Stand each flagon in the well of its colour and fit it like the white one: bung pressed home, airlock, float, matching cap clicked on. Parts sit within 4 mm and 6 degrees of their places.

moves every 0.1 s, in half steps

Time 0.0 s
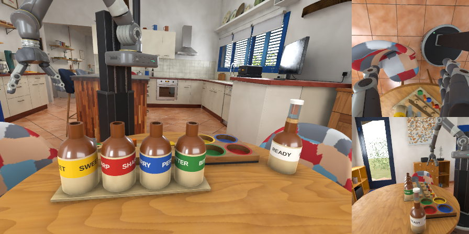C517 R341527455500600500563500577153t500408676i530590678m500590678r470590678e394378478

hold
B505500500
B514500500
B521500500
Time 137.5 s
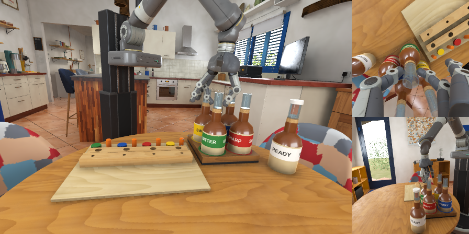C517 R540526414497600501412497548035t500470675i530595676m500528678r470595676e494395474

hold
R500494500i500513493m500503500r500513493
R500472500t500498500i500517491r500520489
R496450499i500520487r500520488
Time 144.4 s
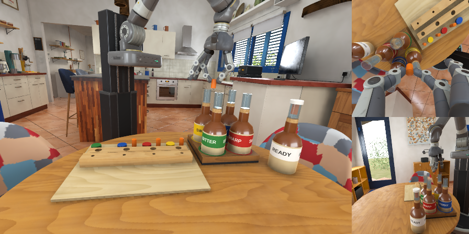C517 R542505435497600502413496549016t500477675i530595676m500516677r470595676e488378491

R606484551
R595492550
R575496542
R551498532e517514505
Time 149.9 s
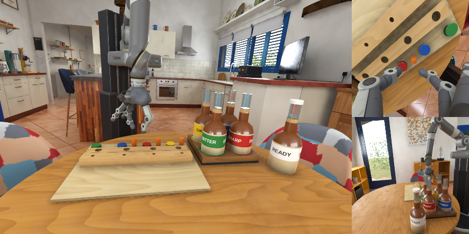C517 R458561429498600502417497556042t500467676i530624657m500531678r470625657e458396451

R479516500e485514487
R494504500499502502500e497504497
Re502500501
hold
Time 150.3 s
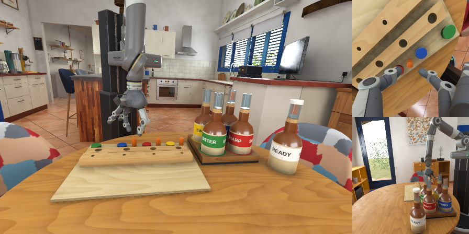C517 R456564429497600502418496557042t500467676i530624657m500531678r470625657e456398449

hold
hold
hold
R500522500t500505500m500495500
R500544500
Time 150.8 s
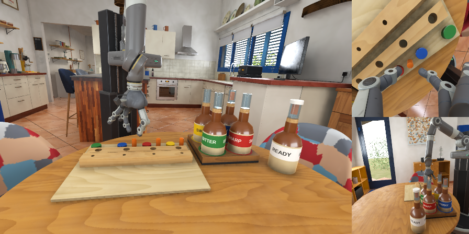C517 R456565429497600502418496557040t500467676i530625657m500530678r470625657e457400448

R500544500m500495500
R500534500t500505500m500495500
R500522500t500505500m500495500
R499512502m500495500
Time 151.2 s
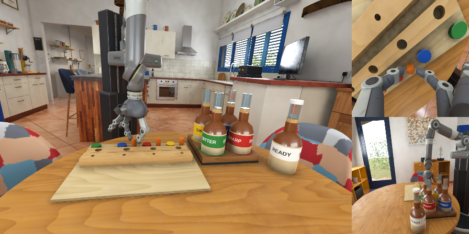C517 R456574429497600502418496557027t500473676i530625657m500524678r470625657e457407444

R500504500t500505500m500495500
Rt500504500m500495500
Rt500504500m500495500
Rt500499500m500499500
Rt500502499i500499501m500495498r500499501
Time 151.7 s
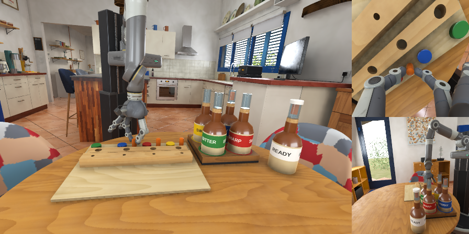C517 R456574429497600502418496557019t500477676i530625657m500519679r470625657e457408444

Rt500505498i500496504m500491496r500496504
Rt500508497i500493506m500488495r500492506
R502496501i500492507m500490496r500492507
R510478501i500492506r500492506
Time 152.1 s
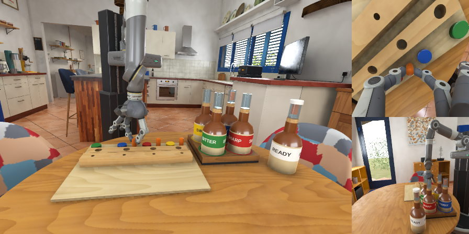C517 R456574429497600502418496557016t500478675i530619662m500517677r470618663e457407444

R523458501i500492506r500492506
R547440504i500492506r500492506
R574430506i500492505
R587426508
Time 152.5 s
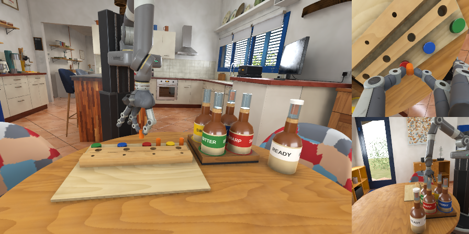C517 R466561429497600502418497557016t500478675i530609670m500517677r470608671e465397453

R591428509
R594428508i500496502
R594428506i500494503r500499500
R594430508
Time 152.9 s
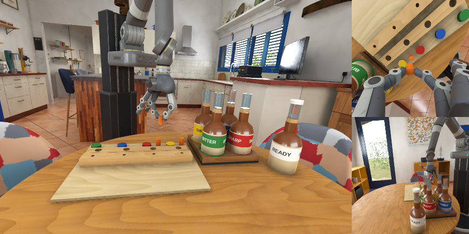C517 R487545431497600502418497557016t500478675i530603673m500517677r470608670e477386469

R594428508i500495502
R592428507i500495502r500496502e521472555
R592430505i500496502r500494504
R592432505i500497501r500493504
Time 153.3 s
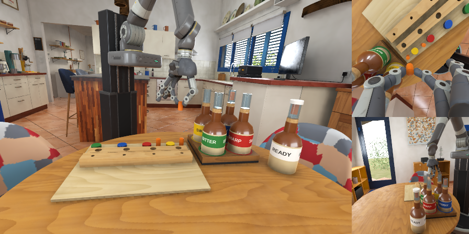C517 R508529433497600502418496557016t500478675i530596675m500517677r470604672e483379482

R597430505
R598434501r500499500
R598438495r500499500
R602446488
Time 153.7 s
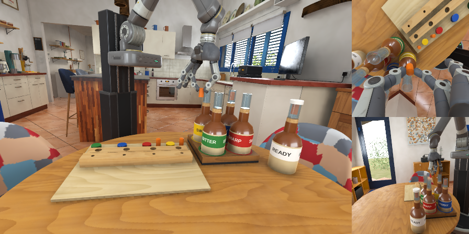C517 R530514433497600502418496557016t500478675i530594676m500517677r470600674e488378490

R605452480r500497501
R606460470e536538486
R604468461t500507498r500496501e539548474
R600478455
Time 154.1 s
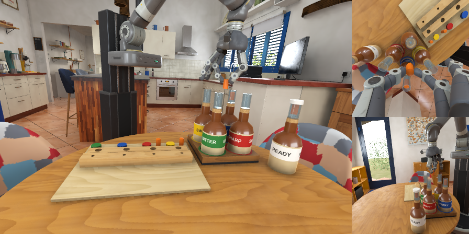C517 R553504427496600502418496557016t500478675i530594676m500517677r470596676e496387488

R591488455
R572494464
R547498470
R522498484
